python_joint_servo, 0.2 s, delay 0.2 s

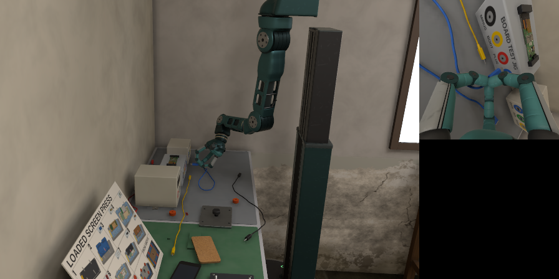R joints 52 0 81 31 -105 -17, 376 -140 53, 67 16 -72, 55 -76 35, 1, tips 0 -9 136, 5 3 135, -10 6 137. Torso joints 806. Base. Camera 235 1624 791, 5 -94 -33, -100 -6 3
arm.servo_j([0.909, 0.009, 1.416, 0.545, -1.837, -0.298])
arm.gripper.move(0.001)
arm.move_thumb(0.000, -0.009, 0.136)
arm.move_index(0.005, 0.003, 0.135)
arm.move_middle(-0.010, 0.006, 0.137)
torso.move(0.806)
base.move(0.000, 0.000, 0.000)

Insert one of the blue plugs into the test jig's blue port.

arm.servo_j([0.936, 0.062, 1.330, 0.534, -1.805, -0.260])
arm.gripper.move(0.000)
arm.move_thumb(0.000, -0.004, 0.133)
arm.move_index(0.001, 0.001, 0.131)
arm.move_middle(-0.002, 0.001, 0.131)
